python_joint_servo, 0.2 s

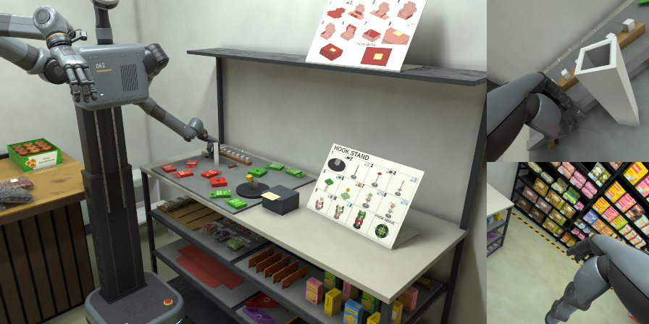R joints 1 122 16 124 100 -57 46, 524 -304 591, 0 0 -100, 100 0 0, 96, tips 17 -13 122, 29 106 123, 6 107 125, -18 107 121. L joints -55 4 25 91 -9 -28 74, -34 594 36, 0 0 -100, 0 -100 0, 10, tips 17 -34 123, 25 -60 125, 6 -60 124, -14 -59 121. Torso joints 925. Base. Camera 1685 -734 806, -69 63 -35, 67 74 -1
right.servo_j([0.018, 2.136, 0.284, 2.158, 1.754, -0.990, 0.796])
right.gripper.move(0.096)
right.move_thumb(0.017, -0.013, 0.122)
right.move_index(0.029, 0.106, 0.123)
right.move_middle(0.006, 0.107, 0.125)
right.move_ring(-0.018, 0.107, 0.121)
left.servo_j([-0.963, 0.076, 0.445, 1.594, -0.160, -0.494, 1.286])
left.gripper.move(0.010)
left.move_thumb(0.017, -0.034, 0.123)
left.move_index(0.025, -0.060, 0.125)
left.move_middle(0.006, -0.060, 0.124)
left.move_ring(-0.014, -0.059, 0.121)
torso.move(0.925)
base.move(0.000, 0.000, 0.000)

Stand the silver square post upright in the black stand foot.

right.servo_j([0.020, 2.132, 0.282, 2.159, 1.752, -0.992, 0.795])
left.servo_j([-0.990, 0.080, 0.439, 1.636, -0.142, -0.513, 1.281])
left.gripper.move(0.000)
left.move_thumb(0.021, -0.061, 0.112)
left.move_index(0.024, -0.045, 0.119)
left.move_middle(0.006, -0.054, 0.121)
left.move_ring(-0.014, -0.054, 0.120)
